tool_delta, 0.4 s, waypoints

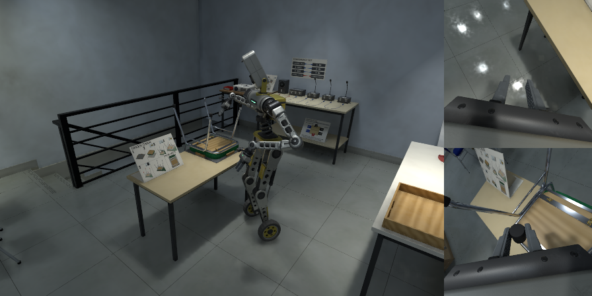R -19 710 2417, -56 74 -37, -25 27 93, 29. L 115 900 1697, -52 85 -8, -16 0 99, 34. Base. Camera 1720, 0 40 92, 100 0 0

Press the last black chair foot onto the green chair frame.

R580595422460498532471 L500500500 B500500500
